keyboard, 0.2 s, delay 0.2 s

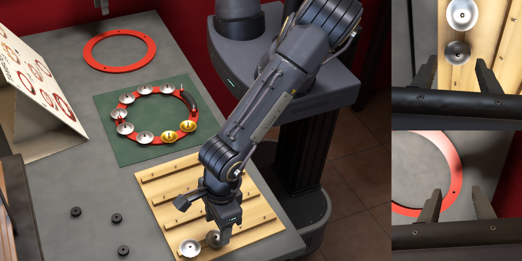R -301 854 1433, 0 100 0, -56 0 83, 44. L 51 905 620, -1 100 1, -42 -1 91, 56. Camera 1766, 0 70 71, 100 0 0

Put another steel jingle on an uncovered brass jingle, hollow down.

L> w1
